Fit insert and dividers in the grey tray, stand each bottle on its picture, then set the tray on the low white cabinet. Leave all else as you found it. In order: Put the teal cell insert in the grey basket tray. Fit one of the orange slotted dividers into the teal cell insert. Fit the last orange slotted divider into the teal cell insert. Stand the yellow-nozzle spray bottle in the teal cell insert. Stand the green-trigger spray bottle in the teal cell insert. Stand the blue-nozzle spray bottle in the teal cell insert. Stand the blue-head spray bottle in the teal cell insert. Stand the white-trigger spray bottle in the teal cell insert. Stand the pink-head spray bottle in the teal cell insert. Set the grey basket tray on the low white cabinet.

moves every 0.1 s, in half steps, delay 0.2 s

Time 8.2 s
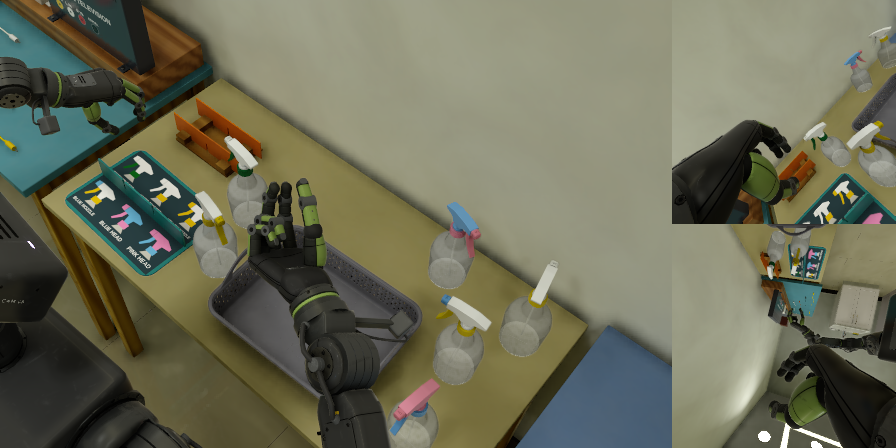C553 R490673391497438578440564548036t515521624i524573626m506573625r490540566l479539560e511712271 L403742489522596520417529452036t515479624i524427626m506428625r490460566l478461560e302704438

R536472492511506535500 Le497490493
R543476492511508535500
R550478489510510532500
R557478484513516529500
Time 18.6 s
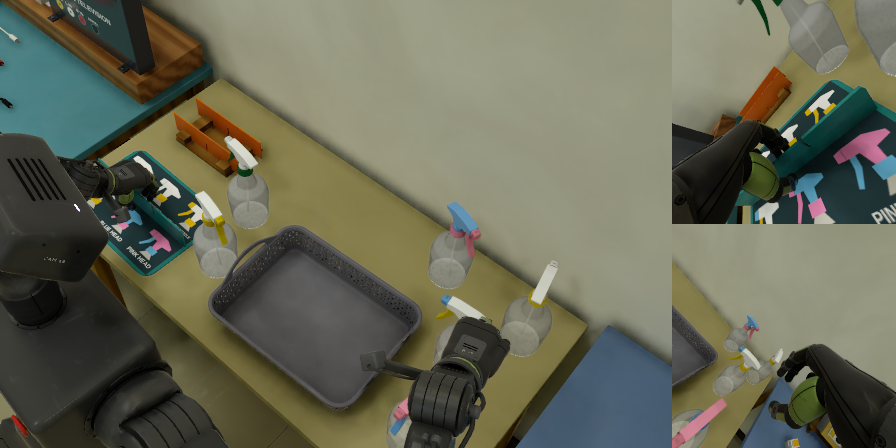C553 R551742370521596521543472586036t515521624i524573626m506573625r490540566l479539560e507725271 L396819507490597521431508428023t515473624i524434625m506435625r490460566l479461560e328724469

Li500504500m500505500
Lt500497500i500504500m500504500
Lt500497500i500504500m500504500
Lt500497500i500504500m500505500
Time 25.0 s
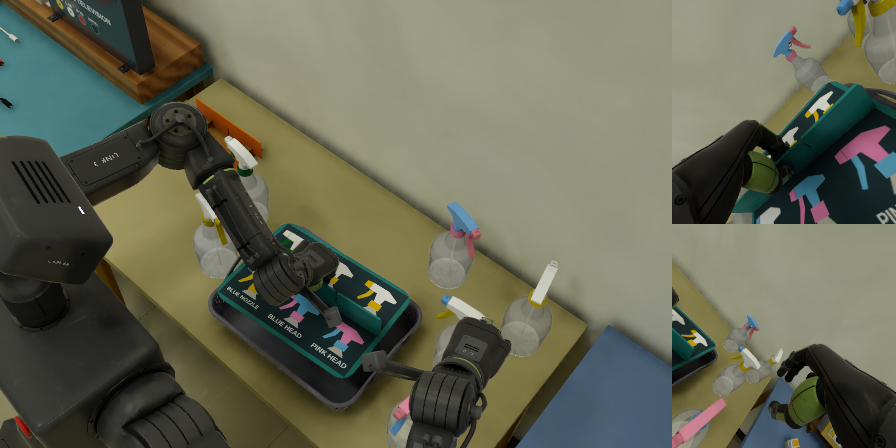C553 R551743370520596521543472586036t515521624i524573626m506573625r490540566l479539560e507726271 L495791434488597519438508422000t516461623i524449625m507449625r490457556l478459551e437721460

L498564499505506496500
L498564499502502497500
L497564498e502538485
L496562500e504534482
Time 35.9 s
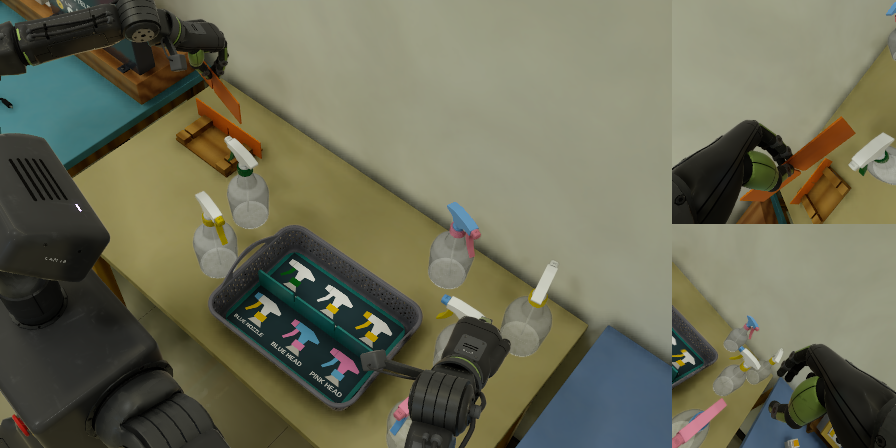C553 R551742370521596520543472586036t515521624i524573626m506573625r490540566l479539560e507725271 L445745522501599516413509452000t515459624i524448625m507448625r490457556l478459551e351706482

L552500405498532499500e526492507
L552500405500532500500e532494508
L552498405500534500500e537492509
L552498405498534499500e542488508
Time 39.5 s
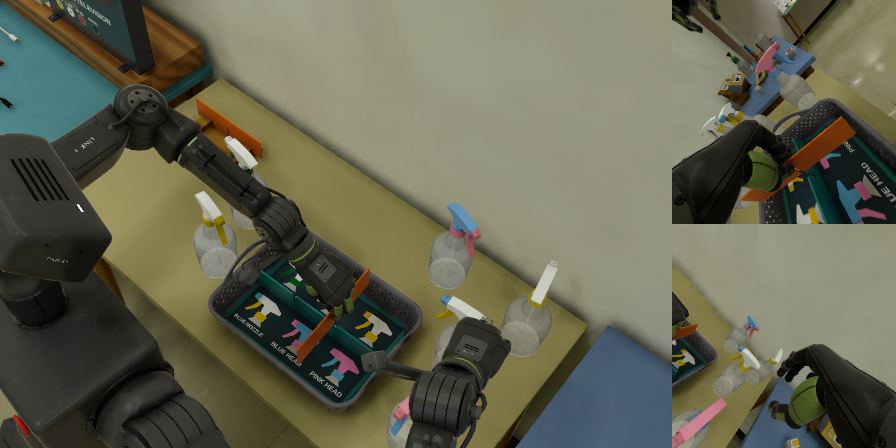C553 R551743369520596521543472586036t515521624i524573626m506573625r490540566l479539560e506725271 L504798424516599505422510562000t515459624i524448625m507448625r490457556l478459551e418727475

L502530504
L501532503
L497530501
L494532501t506461476m497524484
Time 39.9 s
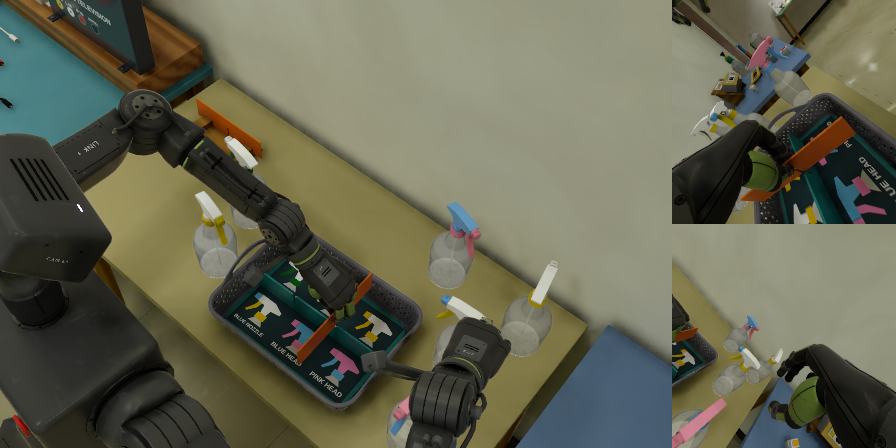C553 R551743369520596521543472586036t515521624i524573626m506573625r490540566l479539560e506725271 L505804425514599505424508564000t515459624i524448625m507448625r490457556l478459551e420730473

L493542503t506460475m497523486
L492546505
L495540504
L492540505
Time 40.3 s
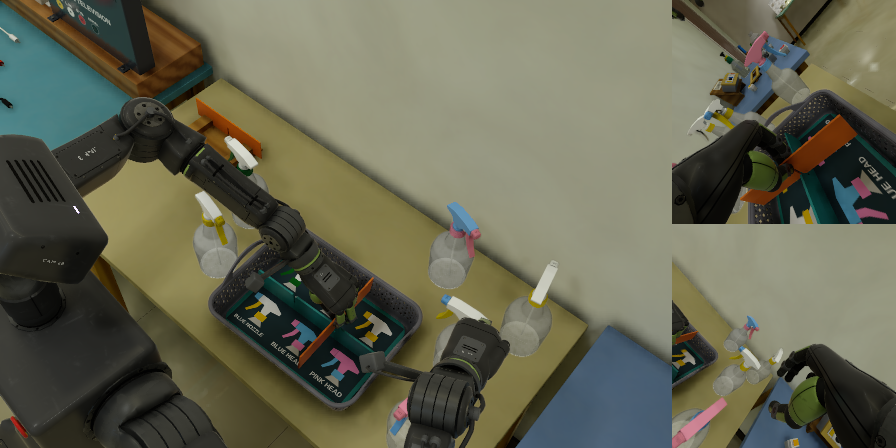C553 R551742369521596521543472586036t515521624i524573626m506573625r490540566l479539560e507725271 L505808425515599505424509564000t515459623i524448625m506448626r490457556l478459551e421733472

hold
hold
L494520501
hold
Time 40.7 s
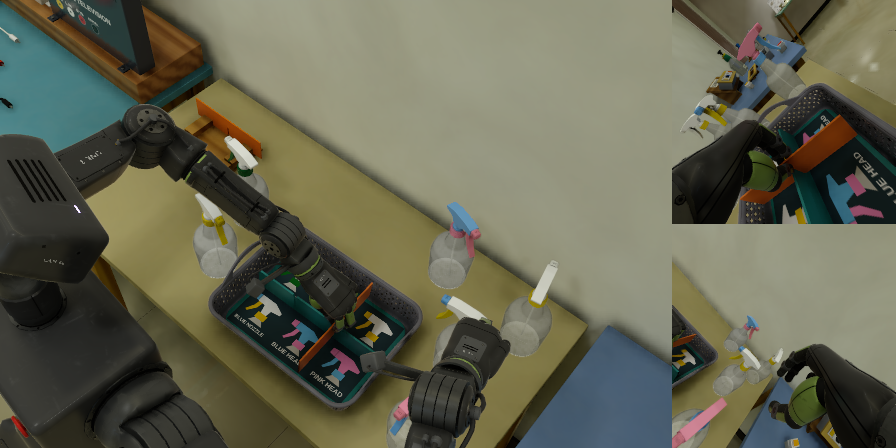C553 R551742369521596521543472586036t515521624i524573626m506573625r490540566l479539560e507725271 L505811425515599505424509564000t515459623i524448625m506448626r490457556l478459551e421735472

L494518501
L496508502500500500500
L497498501t505468483i496515492m498518489e502492501
L499496502t501488496i498505498m499507497
Lt500501500i499499500m500499500
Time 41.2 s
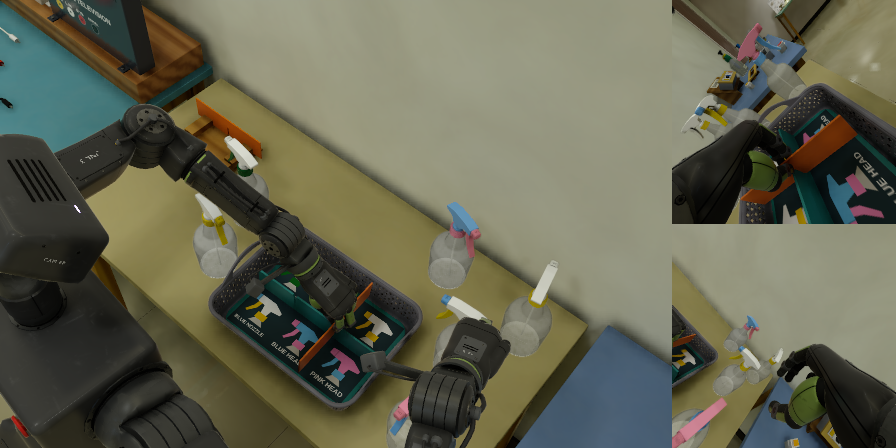C553 R551743369520596521543472586036t515521624i524573626m506573625r490540566l479539560e507725271 L505810425515599505424509564000t515459623i525448625m506448626r490457556l478459551e421734472

Lt499503500i499497500m500497500
Lt500504500i500495500m500495500
L496498500t500507500i500493500m500491499r500501502l500501502
Lt500505500m500494499r500502506l501502505
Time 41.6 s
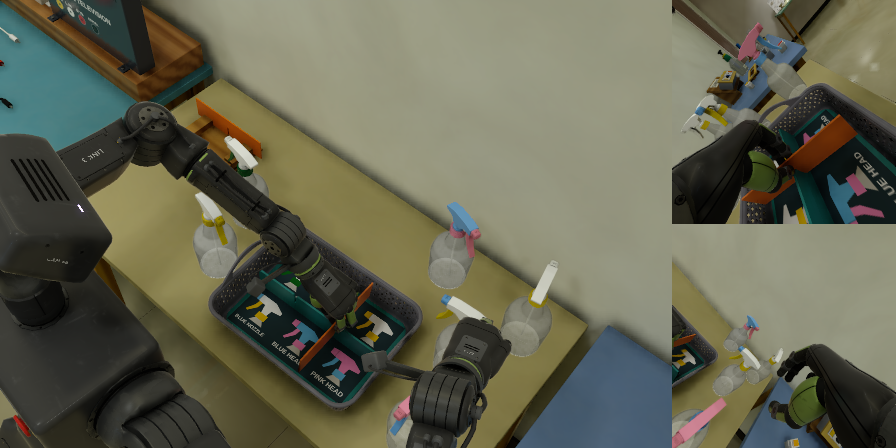C553 R551743369520596521543472586036t515521624i524573626m506573625r490540566l479539560e506725271 L505810425515599505424508564003t515462624i524444625m506445626r490457556l478459551e421733472

Lt500503500i500497500m500497499r500501504l500501504
L497494501r500501503
L497478501501500498500r500500502l500500502
L496464502502500497500
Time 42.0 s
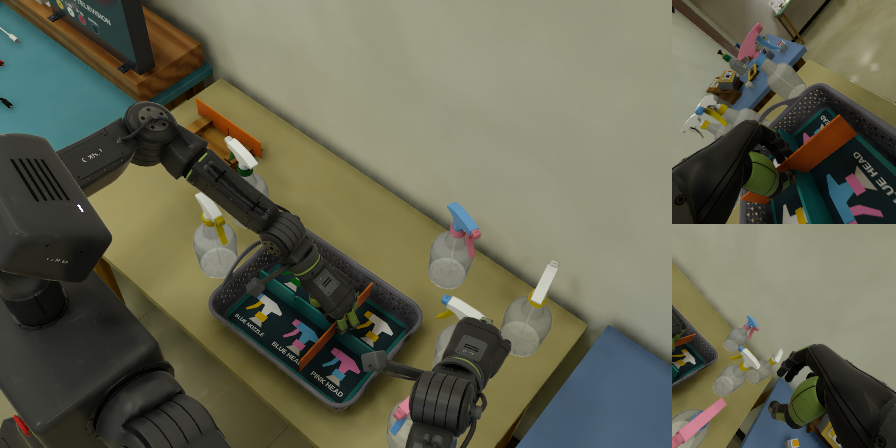C553 R551743369520596521543472586036t515521624i524573626m506573625r490540566l479539560e506725271 L505810425515599505424508564013t515467624i524439625m506439625r490459561l478460555e421733472

L490470508508500491500r500500502
L486484515514498485500r500500502l501500502
L485496517514498485500r500500502
L490504513509498489500r500500502
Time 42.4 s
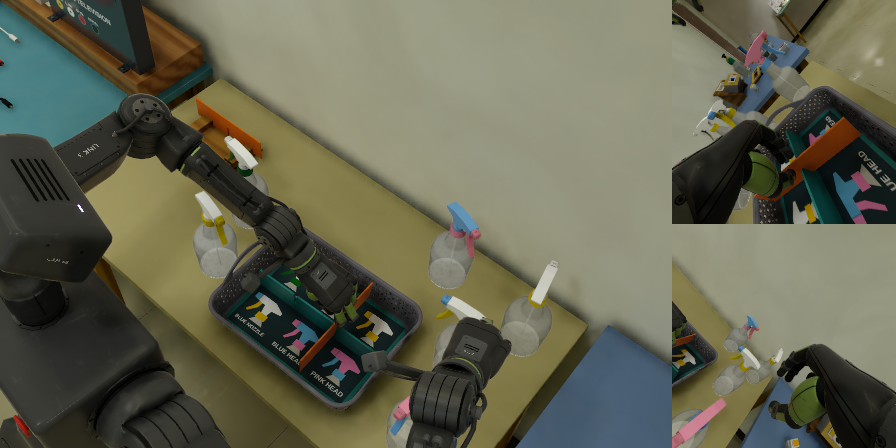C553 R551743369520596521543472586036t515521624i524573626m506573625r490540566l479539560e506725271 L504805427521597511424509565013t515467624i524439625m506439625r490459563l478460557e417731475

L494512506504500493500l500500501
L497518501r500501501e502510497
L498520499l500501501
L498522499i500499501
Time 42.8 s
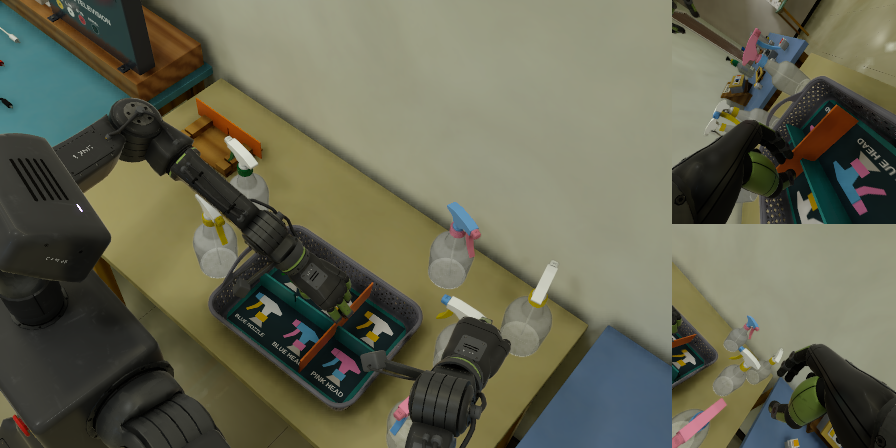C553 R551743370520596521543472586036t515521624i524573626m506573625r490540566l479539560e506725271 L503807429526595516424510565013t515467624i524440625m506439625r490459565l478460559e414735475

L497524501
L496524500
L494530499
L493536500m501498502
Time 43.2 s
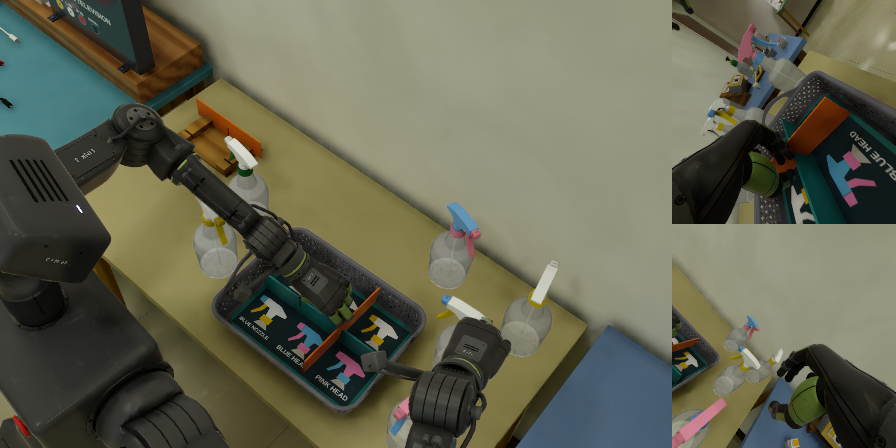C553 R551742369521596521543472586036t515521624i524573626m506573625r490540566l479539560e507725271 L504810429528595515425512565011t515467624i524441625m506441624r490460566l478461560e414738475

L493536500i500497501
Li500496501m501497503
Lm501496503
Li501495501m501495503
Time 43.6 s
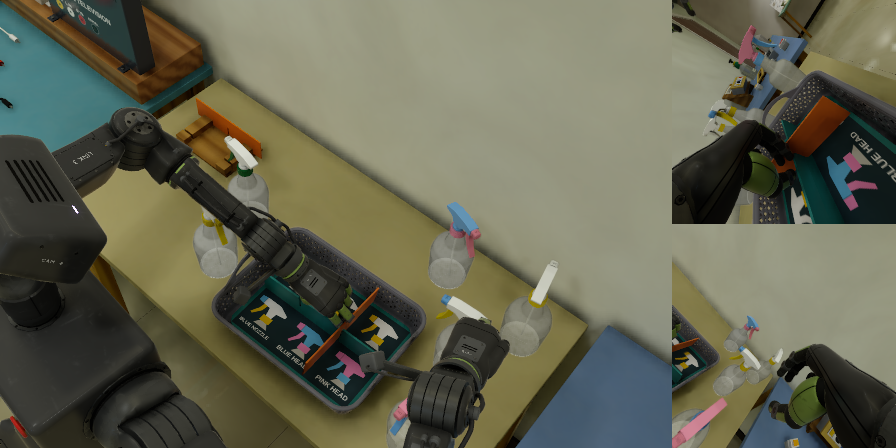C553 R551742369521596521543472586036t515521624i524573626m506573625r490540566l479539560e507725271 L504811429530594514425514565010t515467624i523442625m506442624r490460566l478461560e414739474

Li501494501m502495503
L493536503m502495504
L493540503i501494501m502495504
L492542502m502494504
Li501493502
hold
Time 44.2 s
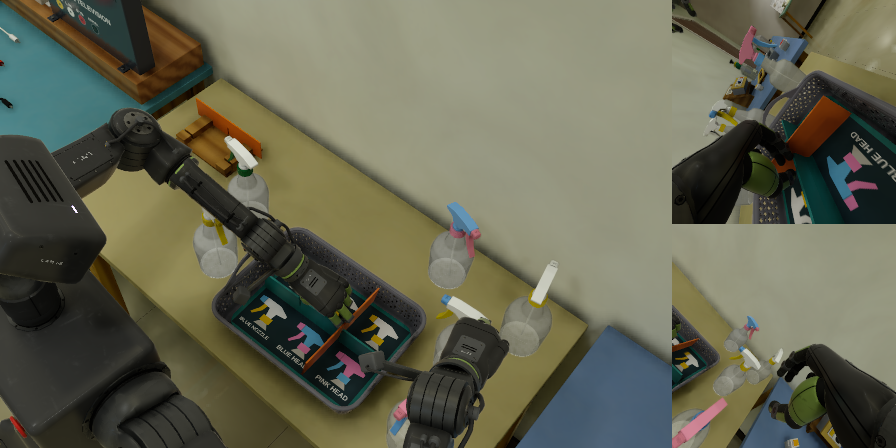C553 R550742369521596521543472586036t515521624i524573626m506573625r490540566l479539560e507725271 L504811429531594514425515565011t515467624i523442624m506441625r490460566l478461560e414740474

Li501492502
Lm502494503
L493538503
L493522503i502491502
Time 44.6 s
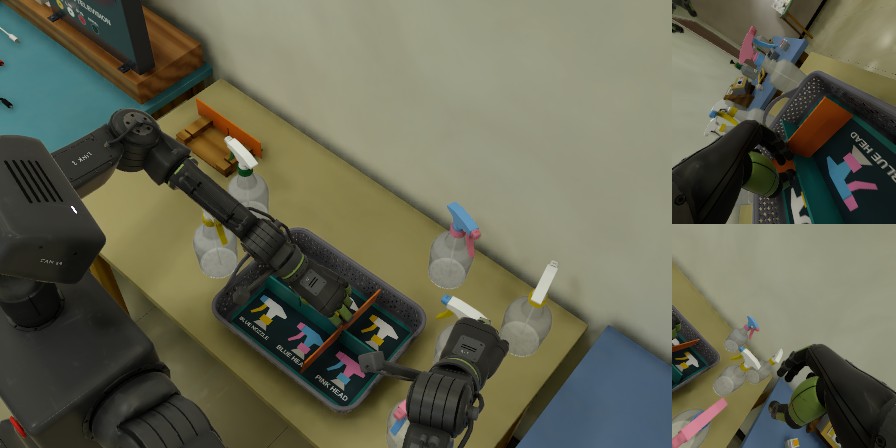C553 R550742369521596521543472586036t515521624i524573626m506573625r490540566l479539560e507725271 L504811429531594514425515565011t515467624i523441624m506440625r490460566l478461560e414740474

L496506502i502491503
L501488498
L504474493i501497501
L508464491i500502499m500501499
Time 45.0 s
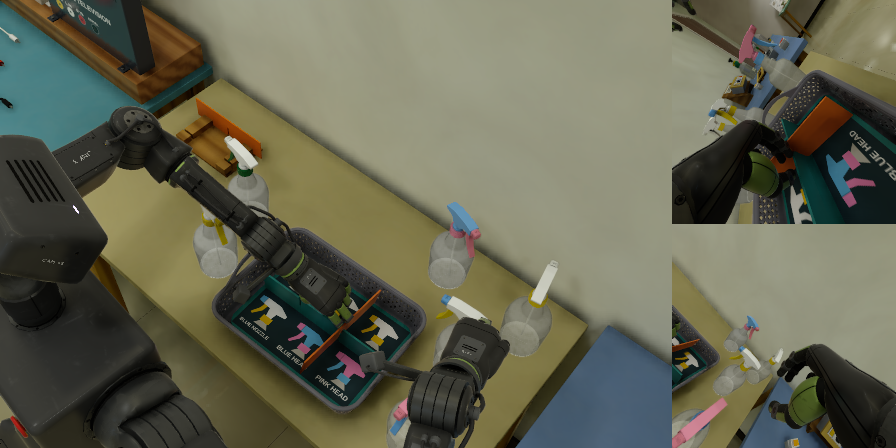C553 R551743369520596521543472586036t515521624i524573626m506573625r490540566l479539560e507725271 L504810429528595515425512564017t515467624i525434627m508436628r490460566l478461560e415737475

L506468490i499503499m499504497
L501480494i499505499m498504498
Li499504499
Li499503499
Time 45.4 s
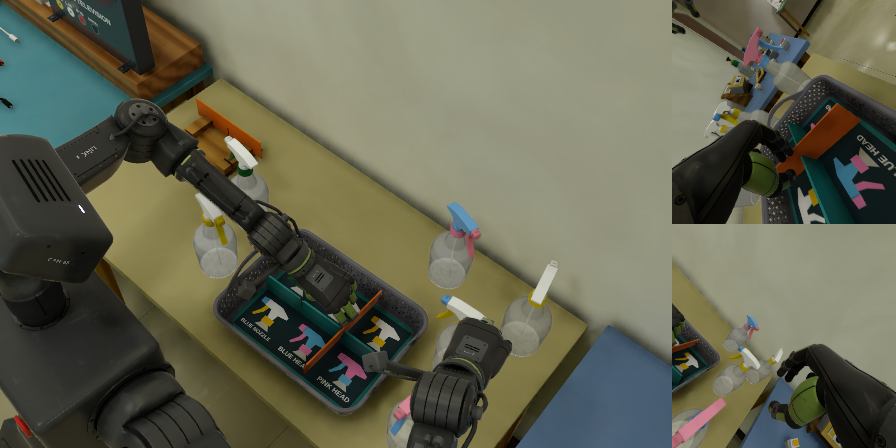C553 R551743369520596521543472586036t515521624i524573626m506573625r490540566l479539560e507725271 L506805427527595515424511565016t515467624i525435626m507438626r490460566l478461560e417734475

Lm500501499
L499500497i500501500
L505504492
L511510486502500501500
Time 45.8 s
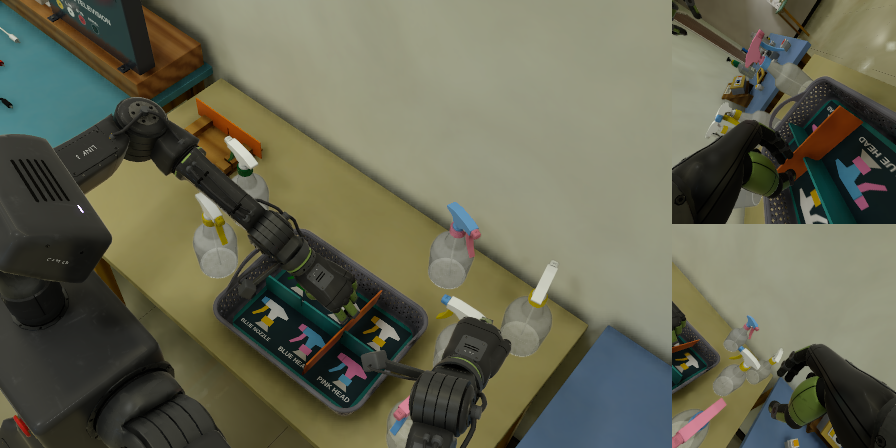C553 R551743370520596521543472586036t515521624i524573626m506573625r490540566l479539560e507725271 L506804428526595516424510565013t515467624i523439625m506440625r490460566l478461560e417734474

L508514491
L500514496
L494516501
L492522505
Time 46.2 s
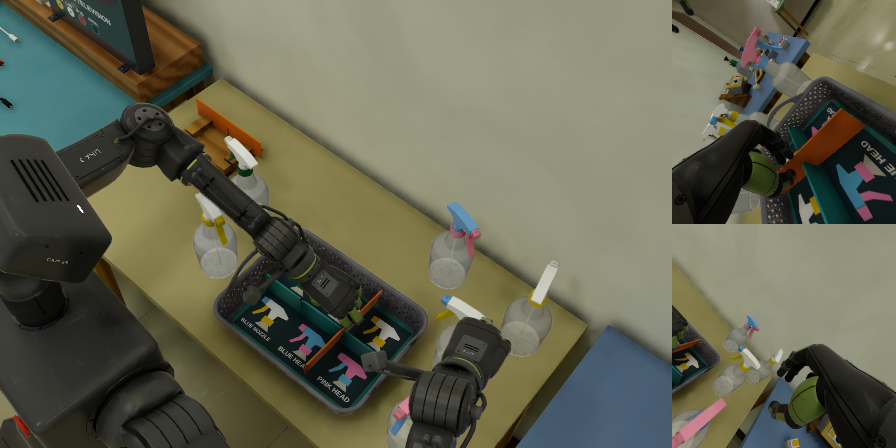C553 R551743369520596521543472586036t515521624i524573626m506573625r490540566l479539560e507725271 L508807426526595516424509565012t515467624i524440625m506440625r490460566l478461560e419736472

L491530506
L489536507i501497501
L490532508
L489528510i501495502
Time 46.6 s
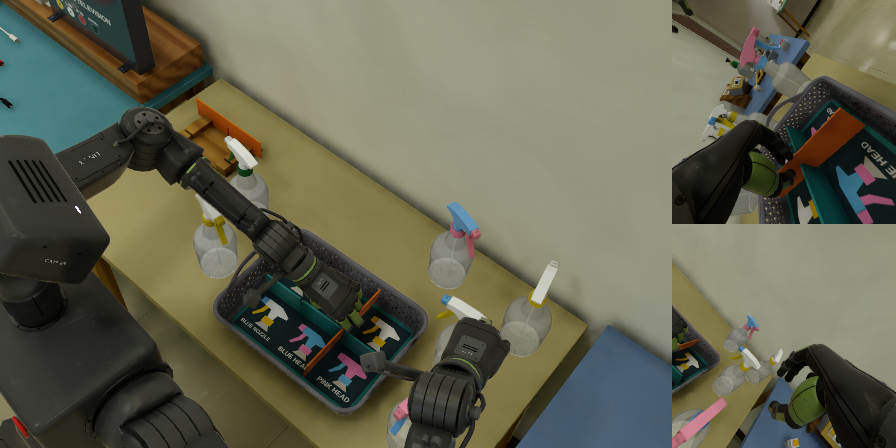C553 R551742369521596521543472586036t515521624i524573626m506573625r490540566l479539560e507725271 L508808425527595515425511565011t515467624i523442624m506440625r490460566l478461560e419738472

Li502494502
Li502494503
Li502494503
Li502493503
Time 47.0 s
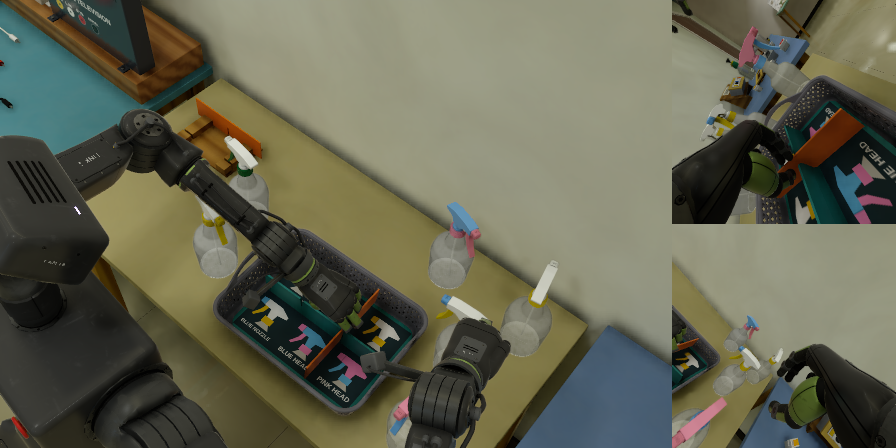C553 R551742369521596521543472586036t515521624i524573626m506573625r490540566l479539560e507725271 L508809425528595515425512565011t515467624i523442624m506440625r490460566l478461560e419738472

hold
Li502492503
hold
L492534509i503491503
L491540511
L488546511i503490503
L487550513
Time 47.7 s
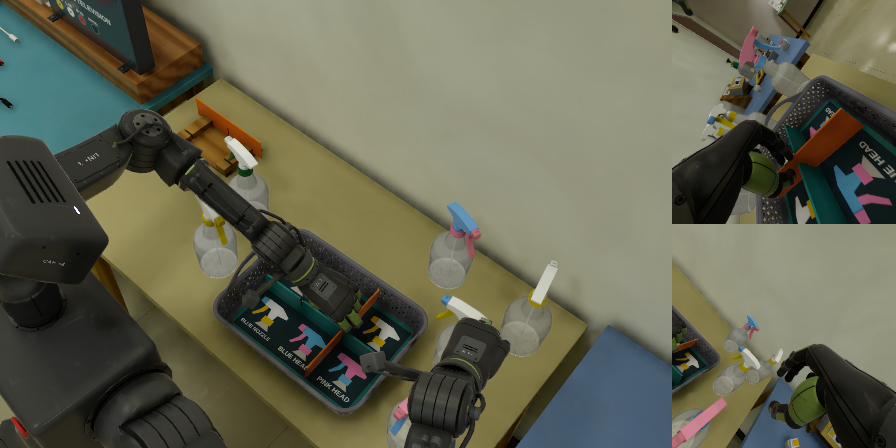C553 R551742369521596521543472586036t515521624i524573626m506573625r490540566l479539560e507725271 L508809425528595515425512565011t515467624i523442624m506440625r490460566l478461560e419738472

L487556513503498507500i503488503
L490550513i503489503
hold
L492538509t500499500i502492503
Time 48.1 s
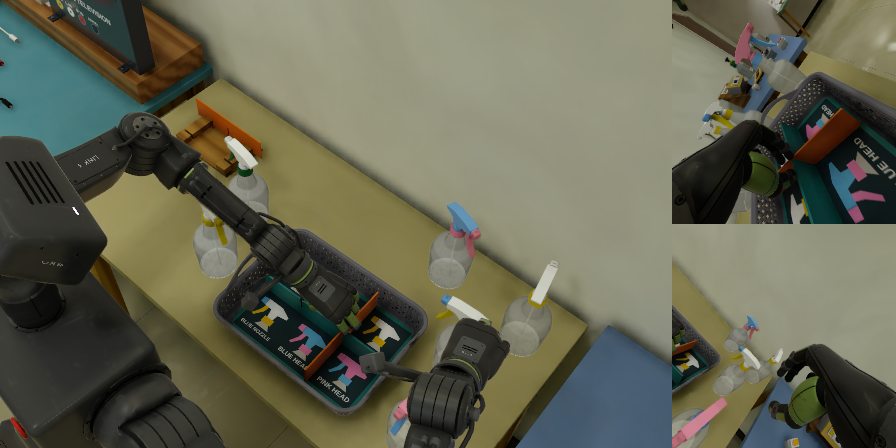C553 R551742369521596521543472586036t515521624i524573626m506573625r490540566l479539560e507725271 L507812426528595514425513565011t515467624i523442624m506440625r490460566l478461560e418740472

Lt501494499i500499501m500503499r500500499l501499499
Lt502488497i499502500m500505498r500500497l501500497
L491532511t502487496i500503499m500506498l501499497
L490506513t502492497i500501500m500503499r500500497e503488502
